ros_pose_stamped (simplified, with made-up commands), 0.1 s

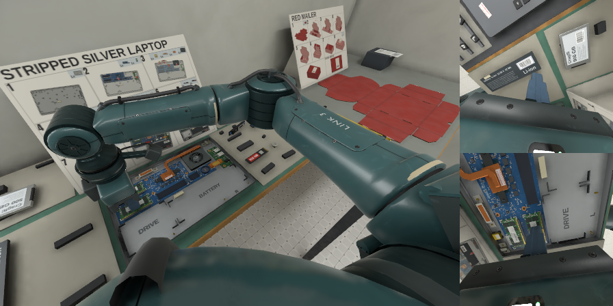R 370 109 28, 0 0 -100, -95 -30 0, 0. L 367 368 111, -1 0 -100, 92 -38 0, 0. Base. Head -20 46. Camera 104 -28 402, 66 -24 -72, -34 -94 0
right_pose: {position: {x: 0.3697, y: 0.1088, z: 0.0277}, orientation: {x: -0.807, y: 0.590, z: 0.001, w: 0.001}}
right_gripper: {position: 0.0000}
left_pose: {position: {x: 0.3673, y: 0.3683, z: 0.1109}, orientation: {x: -0.831, y: -0.556, z: 0.003, w: 0.001}}
left_gripper: {position: 0.0000}
base: {forward: 0.0000, left: 0.0000, turn_left: 0.000}
head: {pan: -0.346, tilt: 0.800}

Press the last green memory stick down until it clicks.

right_pose: {position: {x: 0.3706, y: 0.1085, z: 0.0097}, orientation: {x: -0.807, y: 0.591, z: 0.001, w: 0.000}}
left_pose: {position: {x: 0.3679, y: 0.3685, z: 0.1101}, orientation: {x: -0.831, y: -0.556, z: 0.004, w: 0.001}}
left_gripper: {position: 0.0004}
